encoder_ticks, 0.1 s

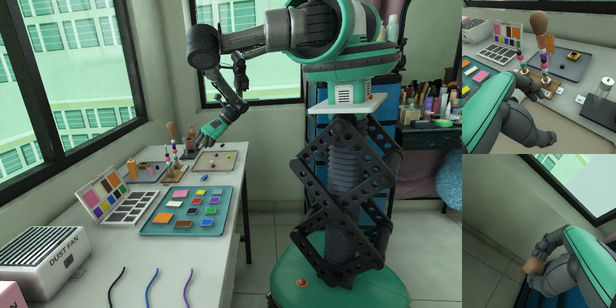R joints 96 35 -104 87 57 -92 114, 577 -223 207, 0 -2 -100, 50 -86 2, 26, tips 15 25 124, 23 66 125, 6 66 124, -10 43 56, -22 42 51. L joints 92 32 -129 108 -141 89 3, 480 201 81, 49 -4 -87, -18 -98 -5, 58, tips 15 -5 125, 24 -76 125, 6 -79 125, -10 -40 66, -21 -39 59. Torso joints 301. Base. Camera -242 971 414, 57 -75 -34, -81 -58 -8
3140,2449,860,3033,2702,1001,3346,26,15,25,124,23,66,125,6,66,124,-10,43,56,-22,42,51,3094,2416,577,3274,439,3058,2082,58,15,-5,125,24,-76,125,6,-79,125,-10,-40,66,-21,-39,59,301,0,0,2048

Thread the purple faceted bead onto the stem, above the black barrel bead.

3140,2449,860,3033,2702,1001,3345,12,15,35,121,23,62,124,6,60,122,-10,43,55,-21,42,51,3093,2371,593,3237,497,3034,1980,38,15,-16,124,24,-67,125,6,-67,125,-10,-40,66,-21,-39,59,301,0,0,2048
